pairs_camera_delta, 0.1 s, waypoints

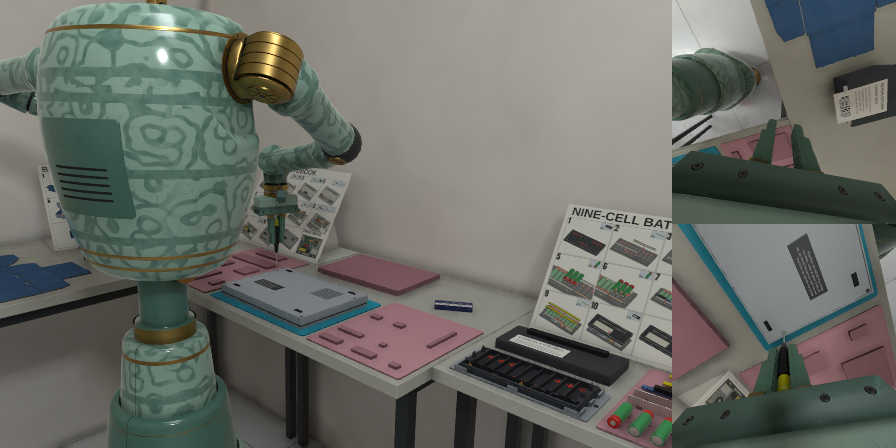R -162 40 1542, -1 97 23, -87 10 -48, 14. L -588 -43 1532, -1 97 23, -25 -22 94, 22. Base. Camera 506, 1 -97 -22

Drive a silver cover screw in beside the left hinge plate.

R: position x=+1 y=+0 z=+0 rotation rx=-0.2 ry=-29.1 rz=-7.2 grip=-13 | L: position x=+0 y=+0 z=-1 rotation rx=-0.1 ry=+0.0 rz=+0.1 | base forward=+0 left=+0 turn_left=+0.0
